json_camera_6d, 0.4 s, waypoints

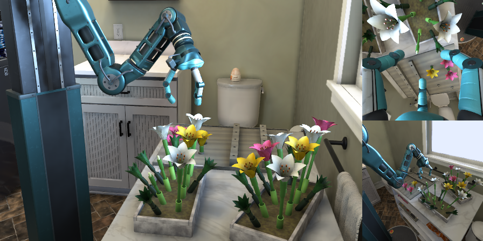R 24 -69 1195, 6 96 27, -50 -21 84, 83, tips 0 -50 153, 43 25 152, -43 25 153. Base. Camera 585, 0 -95 -32
{"arm": {"position": [0.024, -0.069, 1.195], "rotation": [-0.862, 0.190, -0.470, -0.503, -0.205, 0.839], "gripper": 0.083, "thumb": [0.000, -0.050, 0.153], "index": [0.043, 0.025, 0.152], "middle": [-0.043, 0.025, 0.153]}, "base": [0.000, 0.000, 0.000]}

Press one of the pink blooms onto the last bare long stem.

{"arm": {"position": [0.004, -0.054, 1.340], "rotation": [-0.849, 0.184, -0.495, -0.522, -0.154, 0.839], "gripper": 0.083, "thumb": [0.000, -0.049, 0.153], "index": [0.044, 0.025, 0.152], "middle": [-0.044, 0.025, 0.153]}, "base": [0.000, 0.000, 0.000]}
